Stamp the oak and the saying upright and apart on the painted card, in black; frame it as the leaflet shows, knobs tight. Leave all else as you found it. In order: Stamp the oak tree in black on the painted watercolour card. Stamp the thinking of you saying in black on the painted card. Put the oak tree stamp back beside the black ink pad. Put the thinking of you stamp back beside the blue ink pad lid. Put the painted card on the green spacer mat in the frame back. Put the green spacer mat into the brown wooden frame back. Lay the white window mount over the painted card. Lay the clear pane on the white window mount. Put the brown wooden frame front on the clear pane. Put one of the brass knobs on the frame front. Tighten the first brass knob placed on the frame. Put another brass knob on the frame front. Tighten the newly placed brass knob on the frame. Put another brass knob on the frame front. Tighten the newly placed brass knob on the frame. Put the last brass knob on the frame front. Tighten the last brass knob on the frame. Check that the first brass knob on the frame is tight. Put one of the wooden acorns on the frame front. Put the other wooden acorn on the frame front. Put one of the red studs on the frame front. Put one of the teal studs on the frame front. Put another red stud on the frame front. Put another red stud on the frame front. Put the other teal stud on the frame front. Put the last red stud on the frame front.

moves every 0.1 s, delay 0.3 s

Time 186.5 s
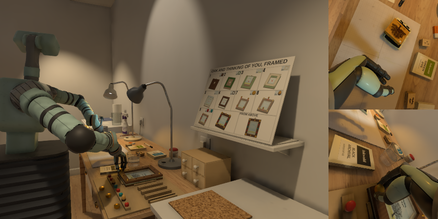C505 R442600509500600501542499591014t513525604i517553605m503551605e431538415 L410583596588541524547415476014t510484605i517457605m503458605e340516627

R499498500499533500500t503527489i499482493
R500498500500540500500
R500498500500538500500t506525489i499484493
R500498499500524499500t508525490i499485494m501492496
Rt511524491i499487495
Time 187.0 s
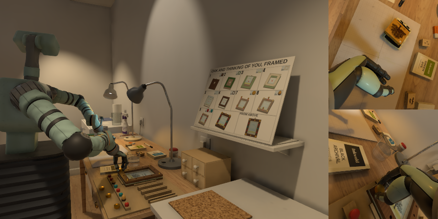C505 R442600509499600501575500566013t508525604i518551605m503552605e425549418 L410583596588541524547415476014t510484605i517457605m503458605e340516627

Rt511523491
R500499499499501500500t512523491m500492497
hold
R500498499t512524491
Rt508519493i499490496m500494497
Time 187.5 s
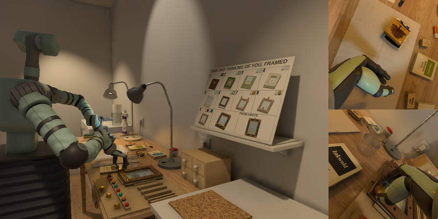C505 R442600509500600500587500549014t508525604i518551605m504552605e422554422 L410583596588541524547415476014t510484605i517457605m503458605e340516627

Rt502507498i500496499m500498499
R499497500t499500500i500501500m500501500
R499496500t499499500i500501500m500502500
R500495499500499500500t500499500i500502500m500502500
R500491499500490500500t501498500i500502500m500502500
R499488499500481500500t501495500i500505500m500505500
R499490499501475500500t503495500i500506500m500505500e515473486
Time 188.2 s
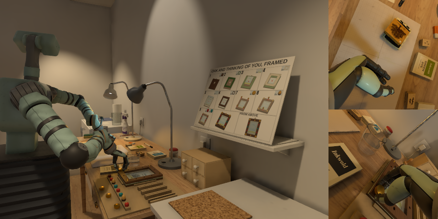C505 R442599509500600500587500549019t508522604i518553605m504554605e422554422 L410583596588541524547415476014t510484605i517457605m503458605e340516627

R499493499501472500500t503497500m500504500
R499496499500471500500t503500500
R499498499500472500500m500501500
R500499499501483501500m500501500
hold
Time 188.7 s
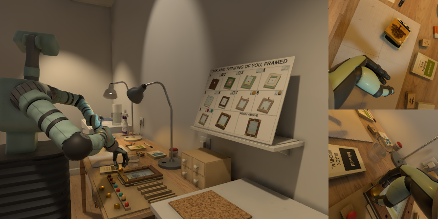C505 R442595509500600500560500580029t511517604i518560605m504559605e429541415 L410583596588541524547415476014t510484605i517457605m503458605e340516627

R499498499500499500500
hold
R499500500t500502500i499497500m500497500
R499506500t500508500i499492500m500492500
R499511500499500500500t501504500i500496500m500498500
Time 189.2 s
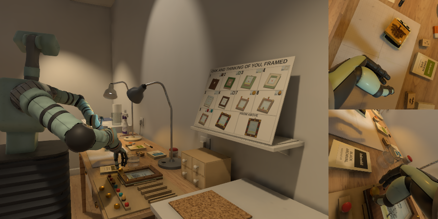C505 R442595509500600501542499591029t512518604i518560605m504560605e431537414 L410583596588541524547415476014t510484605i517457605m503458605e340516627

R499509500t501512498i500493498m500497499
R499505500t500499500i500496500m500497500
R500502500t500499500i500499500m500496500
Ri500502500m500496500
Rt500505499i500497499m500499500
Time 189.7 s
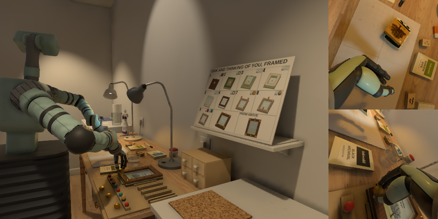C505 R442599509500600500542500591019t513523604i518554605m504555605e430539415 L410583596588541524547415476014t510484605i517457605m503458605e340516627

Rt502518495i499489497m500497498
Rt502524492i499485495m500495497
Rt501519494i500489496m500496498
Rt502520493i500487495m500495498
R499498500500502500500t502522492i499487495
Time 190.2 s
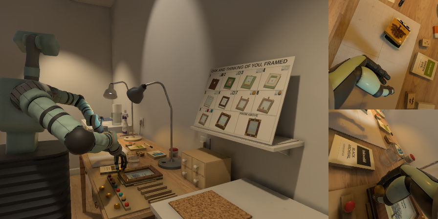C505 R442600509500600500542500591016t513523604i517552605m503552605e430539415 L410583596588541524547415476014t510484605i517457605m503458605e340516627

R499498500500514500500i499487495m501494498
R500498500500526500500t502524491i499485495
R500498500500530500500t504526490i499484494m501493498
R500498500500529499500t506528488i498483493m500492497
R500498499500519499500m500491496
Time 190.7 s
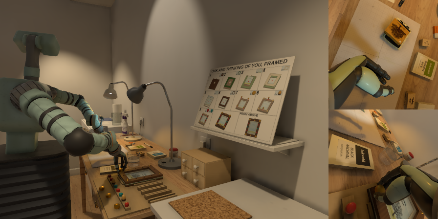C505 R442600509499600500554501584014t511524604i518551605m503552604e427545416 L410583596588541524547415476014t510484605i517457605m503458605e340516627

Rt509528488
Rt510527489i497485493
hold
Rt508520493i498489495m500494497
Rt502507498i500496499m500498499
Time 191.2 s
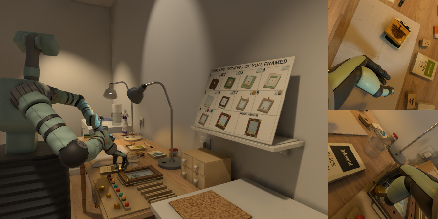C505 R442600509500600500579500561013t508525604i520549605m504552605e423552419 L410583597588541524547415476014t510484605i517457605m503458605e340516627

R500497499t499500500i501500500m500501500
Rt499499500i500501500m500501500
R500497499t500499500i500502500m500502500
R500496499t501499500i500502500m500502500
Rt502496500i500506500m500506500
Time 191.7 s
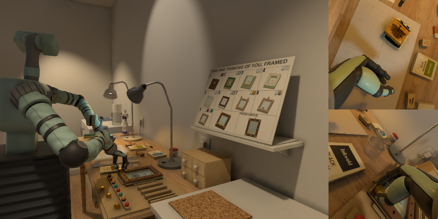C505 R442600509500600500579500561016t507523604i520551605m504553605e423552419 L410583596588541524547415476014t510484605i517457605m503458605e340516627

R499496500t504490500i500514500m500511501
R499495500t504485500i498517500m500515500
R499492500t503489500
R499489498500499500500t502494500
R497488493500491500500m500502500
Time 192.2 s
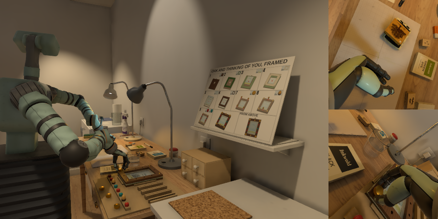C505 R442598509500600500579500561032t510516604i520561605m504562605e423551420 L410583596588541524547415476014t510484605i517457605m503458605e340516627

R495487489500482500500e509475481
R494491485500474500500e510467477
R493497484500467501500
R493499484500464501500
R494498484500464501500
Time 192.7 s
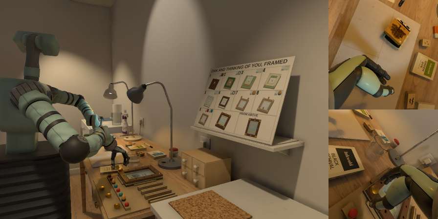C505 R441593506500600500566500575050t512508604i518570605m503571605e427542412 L410583596588541524547415476014t510484605i517457605m503458605e340516627

R495498484500464501500
R494498484500465501500
R495498484500465501500
R495499484500464500500
R494499485500464501500
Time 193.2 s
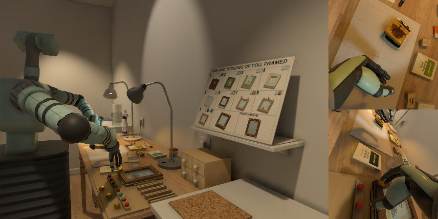C505 R437593497500600499504501600050t513508604i518570605m503570605e432522406 L410583596588541524547415476014t510484605i517457605m503458605e340516627

R494498485500464501500
R493498485500464501500
R493499485500464501500
R494499485500464501500
R494499485499464500500
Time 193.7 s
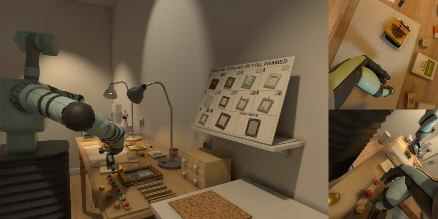C505 R435593488501600500440501580050t513508604i518570605m503570605e434519408 L410583596588541524547415476014t510484605i517457605m503458605e340516627

R493499485499464500500
R493499485499464500500
R493499484499464500500
R493499484499464501500
R493500485499464500500
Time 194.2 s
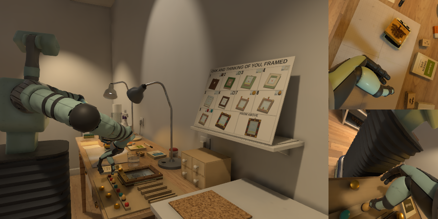C505 R431593480500600500403500524050t513508604i518570605m503570605e437520414 L410583596588541524547415476014t510484605i517457605m503458605e340516627

R494503486499464500500
R496508489499466500500
R497511493500470500500
R498507497500482500500
hold
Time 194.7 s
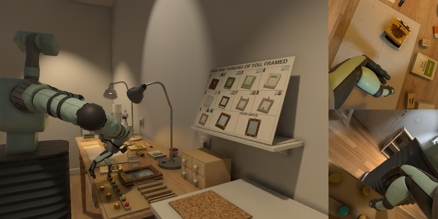C505 R428594472500600500410500457050t513508604i518570605m503570605e440522420 L410583596588541524547415476014t510484605i517457605m503458605e340516627

hold
R501506498t500504500i500497500m500497500
R502514497t500506500i500494500m500495500
R501515498t500506500m500495500
R500513499t500505500i500495500m500495500
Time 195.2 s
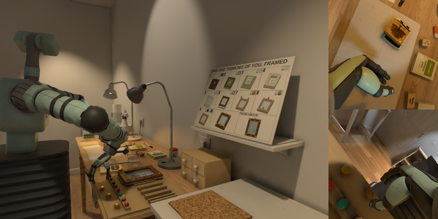C505 R428597471500600500421500439050t513508604i518570605m503570605e440524422 L410583596588541524547415476014t510484605i517457605m503458605e340516627

R499511499500500499500t500504500i500495500m500495500
R499508500t500504500m500495500
R499503500t500504500i500495500m500495500
Rt500504500i500496500m500495500
Rt500504500i500496500m500495500
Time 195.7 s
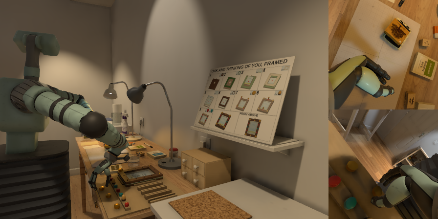C505 R429605470500600500421500439035t513515604i518562605m504563605e438529424 L410583596588541524547415476014t510484605i517457605m503458605e340516627

Rt500504500i500496500m500495500
Rt500504500i500496500m500495500
Rt500504500i500496500m500495500
R500498499t500504500i500496500m500495500
R500495499t499500500i500496500m500495500
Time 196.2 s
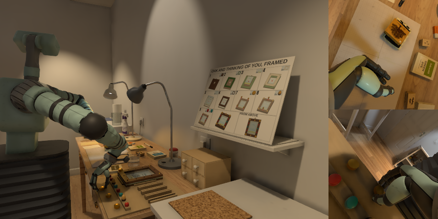C505 R428606470500600500421500439023t513520604i518556605m504556605e438529423 L410583596588541524547415476014t510484605i517457605m503458605e340516627

R500488500500497500500t500502500i499499500m500499500
R502477501500492500500t500509498i499496499m500498499
R508473504500485500500t501516496i499493498m500497498
R519481507500475500500t501518494i500491496m500495497
R526491510499466500500t501514496i500492497
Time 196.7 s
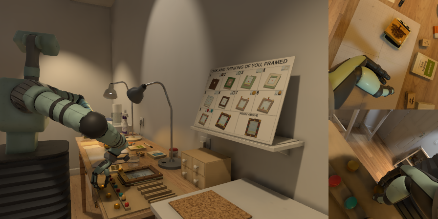C505 R429602470500600500423500436018t513521605i518553605m503551606e440525424 L410583596588541524547415476014t510484605i517457605m503458605e340516627

R529497512499464500500t501515495i500489496m500493497
R530499512500464500500
R529499511500463499500
R528498510500464499500t501515496
R527498510500467499500
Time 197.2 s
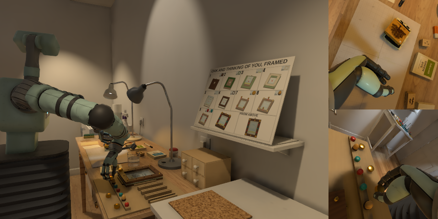C505 R442596475500600500469500405014t513525604i519553605m503551605e443523434 L410583596588541524547415476014t510484605i517457605m503458605e340516627

R523499508500475499500
R512499504500487499500
hold
R499499500t501512497i498492498m501496499
Rt501511497i498493498
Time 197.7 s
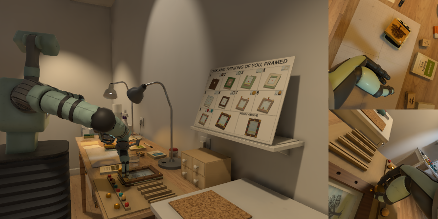C505 R456596480500600499525499403014t513524604i519552605m503551605e442526436 L410583596588541524547415476014t510484605i517457605m503458605e340516627

hold
hold
hold
R500502498501500500500
R501505498
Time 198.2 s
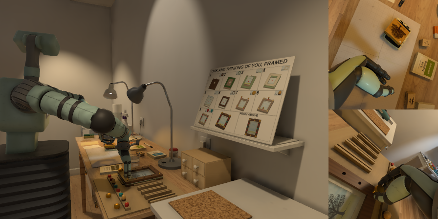C505 R456596481500600499526499404015t513524605i517553605m503551606e442527436 L410583596588541524547415476014t510484605i517457605m503458605e340516627

R500505498
R499503499
R499502499
R500502499
Rt501513497
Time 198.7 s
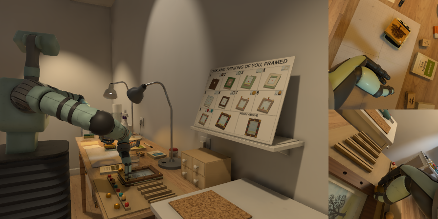C505 R457598480500600500526500404015t513524605i517553605m503551606e441529435 L410583596588541524547415476014t510484605i517457605m503458605e340516627

Rt501513496
Rt501515496i500492498m501495498
Rt502516495i500491497
Rt502518495m500494498
hold
R500499499501504500500t502518494
R500499499501524501500
R500499499500545501500
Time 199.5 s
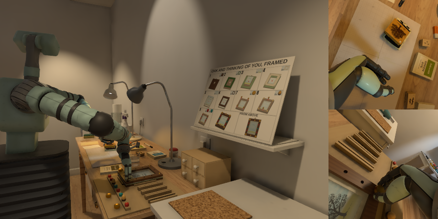C505 R457599480500600500526500404015t513523605i518551605m503551605e441529435 L410583596588541524547415476014t510484605i517457605m503458605e340516627

R500499499500554500500
R500499498500555500500
R500498498500556500500
R499499498500556500500
R499499498500556500500
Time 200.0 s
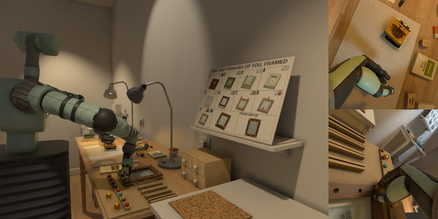C505 R456599480500600500460500408014t512524604i518551605m503551605e443525441 L410583597588541524547415476014t510484605i517457605m503458605e340516627

R500499498501556500500
R500499498501557500500
R499499498500556500500
R500499498500556500500
R500499498501556500500t504516495i499490497m501493497
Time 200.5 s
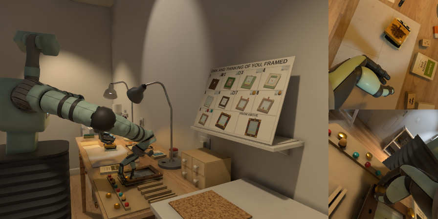C505 R456599480500600500400500491014t511525604i518552605m503551606e442525430 L410583596588541524547415476014t510484605i517457605m503458605e340516627

R500499498501556500500
R500499498501556500500e483488463
R499499498501552500500
R499499498500547500500
R499499498500540500500
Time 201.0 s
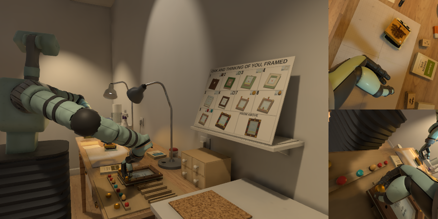C505 R456599480500600500445500583014t512525604i518553605m503552606e433522408 L410583596588541524547415476014t510484605i517457605m503458605e340516627

R499499498500535500500
R498499498501531500500t501514496i499487496
R498499499501529500500
R498499499500529500500
R499499499500531500500
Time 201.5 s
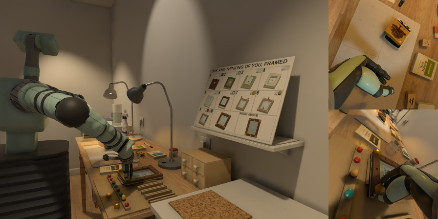C505 R456599480500600499521501598014t514526604i518554606m503551605e430514401 L410583597588541524547415476014t510484605i517457605m503458605e340516627

R499499499500533499500
R499499499500536499500
R500499499500543500500
R500499499500548500500
R500499499500552499500
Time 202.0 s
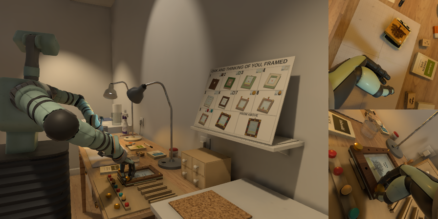C505 R456599480499600500572500569014t513525604i519553606m503551605e423529397 L410583596588541524547415476014t510484605i517457605m503458605e340516627

R500499500499551499500e494546535
R499499500499532499500
R499498500499511499500
Rt501514496i498491497m501496498
R499499499t501512496i498493497
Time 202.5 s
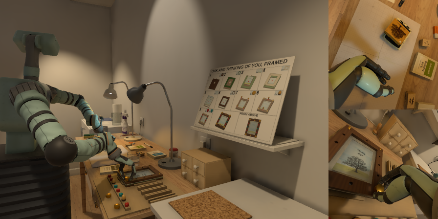C505 R456599480499600501599501488014t513524605i519552605m503550605e419550409 L410583596588541524547415476014t510484605i517457605m503458605e340516627

Rt501509498i499494498m501497499
R499498499t500503499i500498499m500499499
Rt500499500i501500500m499500500
R499497499t500499500i501501500m499501500
R499495500500499500500t500499500i500501500m500502500
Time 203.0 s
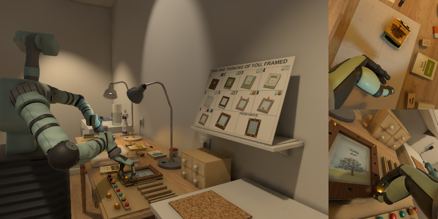C505 R456599480500600500599500484015t513523605i518552605m504551605e419550410 L410583596588541524547415476014t510484605i517457605m503458605e340516627

R499491500500491500500t500498500i500502500m500503500
R500487500500479500500t500495500i500506500m500507500
R499489500500464500500t500494500i499507500m500508500
R499493500500451500500t500498500i499505500
R499496500501444501500m501503500
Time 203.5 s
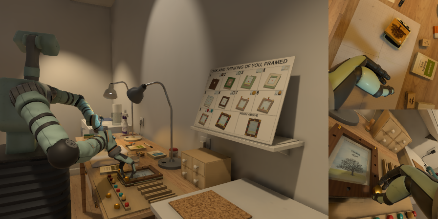C505 R456596480500600500600500500022t513520605i519556606m503554605e420546406 L410583596588541524547415476014t510484605i517457605m503458605e340516627

R499498499501444501500e510451485
R499498499501450500500
R499498500502456501500
R500498500502461501500e520465513
R502497499501466500500
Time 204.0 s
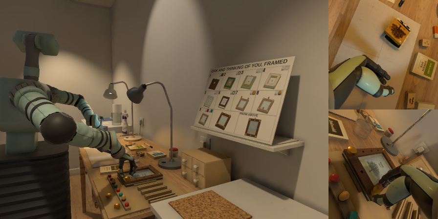C505 R456595481500600499556501583030t513518605i518561606m504561605e425522396 L410583596588541524547415476014t510484605i517457605m503458605e340516627

R502497499500467500500
R499497500500461500500
R498498501501454500500
R498498500501449501500
R499498500500446501500
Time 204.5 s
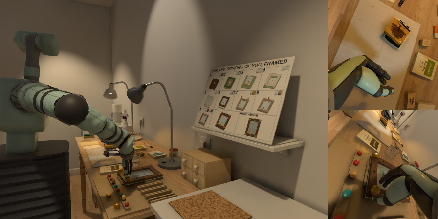C505 R456595480501600499487501599030t513518605i518561606m504561605e431514402 L410583596588541524547415476014t510484605i517457605m503458605e340516627

R500499501500445500500e519510541
R499499501499443499500
R499498500499443499500
R499498499499444499500
R500498499498444499500
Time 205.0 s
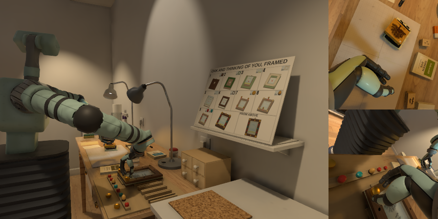C505 R456595480500600502408499540030t513518605i518561606m504561605e439522420 L410583596588541524547415476014t510484605i517457605m503458605e340516627

R500499499498443499500
R500499500499443499500e505497527
R500499500499444498500
R500499499499444498500
R500498499499443498500
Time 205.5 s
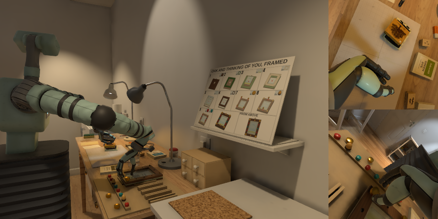C505 R456595480499600502422500437030t513518605i518561606m504561605e444523437 L410583596588541524547415476014t510484605i517457605m503458605e340516627

R500498499499444498500
R500499500500448499500
R500499500500468499500
hold
hold
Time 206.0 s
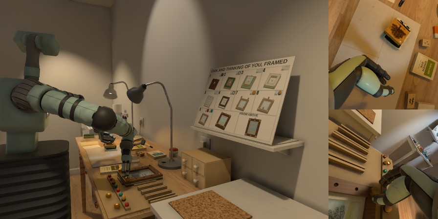C505 R456595480499600501517501401030t513518605i518561606m504561605e442526435 L410583596588541524547415476014t510484605i517457605m503458605e340516627

hold
R500498500500500500500
R499499500t500505500i500496500m500497500
R499505499t500507500i500494500m500495500
R499511498i500494500m500495500
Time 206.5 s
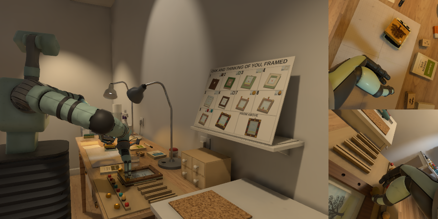C505 R456595480500600500526500403030t513518605i518561606m504561605e442527434 L410583596588541524547415476014t510484605i517457605m503458605e340516627

R499509499t500506500i500494500m500495500
R499505499t500501500i500494500m500495500
Ri500497500m500495500
Ri500499499m500494500
Rt500504499i500496499m500499500
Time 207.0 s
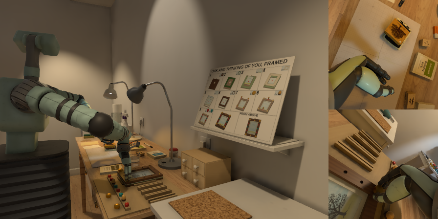C505 R456599480500600500526500403018t513523605i518554606m504554606e441530435 L410583597588541524547415476014t510484605i517457605m503458605e340516627

Rt500511497i499493498m500499499
Rt501517495i499489497m500497498
Rt501516496i499490497
hold
R500498499499504499500
R500499499500523500500i499490497
R499499499500544500500t502516495
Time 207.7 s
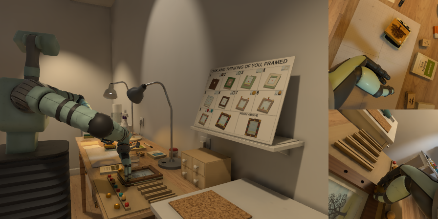C505 R456599480500600500526500403015t513524605i518552606m504551605e441530435 L410583596588541524547415476014t510484605i517457605m503458605e340516627

R499499499500554500500t504518495i499489497m500496498
R499498499500555500500t504519494i499488496m500495498
R499498499500555500500
R499499499501555500500
R499499499501555500500i500487495
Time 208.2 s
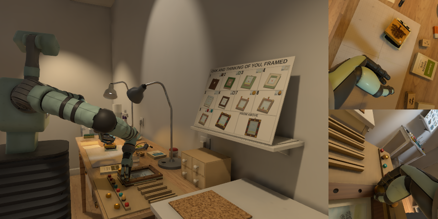C505 R456599480500600500460500408015t511524605i518552606m503551605e443525440 L410583597588541524547415476014t510484605i517457605m503458605e340516627

R499499499501555500500
R499499499501556500500
R499499499501555500500
R499499499501555500500
R500499499501556500500e486495460
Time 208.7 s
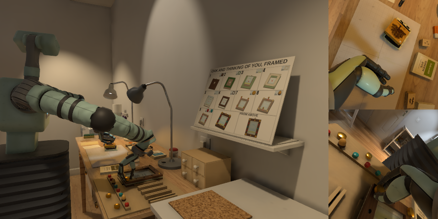C505 R456599480501600500400501491014t512524605i519552606m503551605e441525429 L410583596588541524547415476014t510484605i517457605m503458605e340516627

R500499499501556500500
R500499499501554500500
R500499499501551499500
R500499499500547499500e491481479
R500499499501541499500
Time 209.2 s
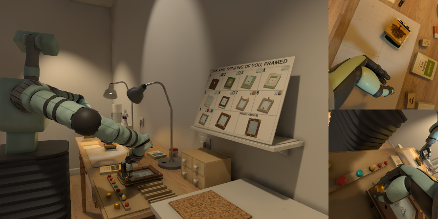C505 R456599480500600499444501583014t512525605i519552606m503551605e434522408 L410583596588541524547415476014t510484605i517457605m503458605e340516627

R500499499501535499500
R499499499501531500500
R498499500501529500500
R499498499501530500500
R499498499500531499500t504518494i498486495
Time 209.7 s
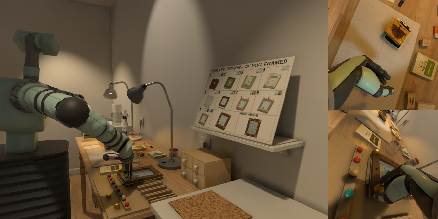C505 R456599480500600499521501598014t513525605i519552606m503551605e431514401 L410583596588541524547415476014t510484605i517457605m503458605e340516627

R499499500500533499500
R500499500500536499500
R500498500500542499500
R500498500499548499500
R500499500499552499500e495545528
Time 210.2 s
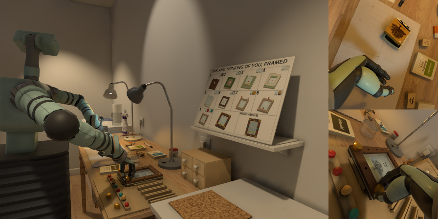C505 R456599480499600500573501568014t513525605i518552606m503551605e423529398 L410583596588541524547415476014t510484605i517457605m503458605e340516627

R500498499499550499500
R500498500499531499500
R500498500
hold
R500498499499500499500
